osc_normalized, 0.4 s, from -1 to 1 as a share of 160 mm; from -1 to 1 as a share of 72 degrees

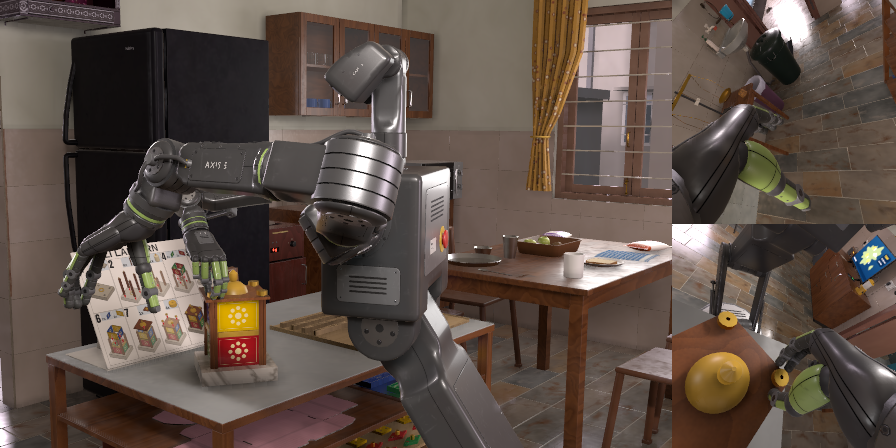R 468 -193 209, 0 1 -100, -78 63 1, 31, tips 15 23 124, 24 70 125, 6 70 125, -10 40 66, -22 39 60. L 314 399 326, 1 0 -100, -100 0 -1, 96, tips 15 12 123, 21 -106 124, 4 -106 125, -13 -107 122, -28 -104 102. Base. Camera -313 1326 574, 31 -94 -12, -95 -31 1

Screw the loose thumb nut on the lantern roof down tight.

[-0.002, 0.010, 0.006, -0.002, -0.001, 0.294, 0.33, 0.000, 0.000, 0.000, 0.000, 0.000, 0.000, 0.000, 0.000, 0.000, 0.000, 0.000, 0.000, 0.000, 0.000, 0.000, -0.001, 0.007, -0.002, 0.000, 0.000, 0.000, -1.00, 0.000, 0.000, 0.000, 0.000, 0.000, 0.000, 0.000, 0.000, 0.000, 0.000, 0.000, 0.000, 0.000, 0.000, 0.000, 0.000, 0.000, 0.000]
